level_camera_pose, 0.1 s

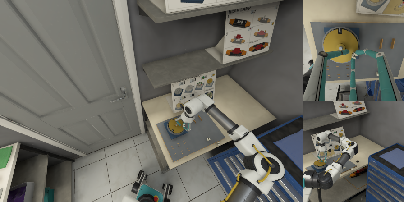R 236 827 358, 5 100 7, 99 -3 -15, 24, tips 0 -22 199, 14 6 198, -16 6 198. Base. Camera 920, 0 82 58, 100 0 0
R559707339505600507599497485024t500500500i500500500m500500500 B500500500

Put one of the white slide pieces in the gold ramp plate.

R559707339504600505599496485009i493499498m508499498
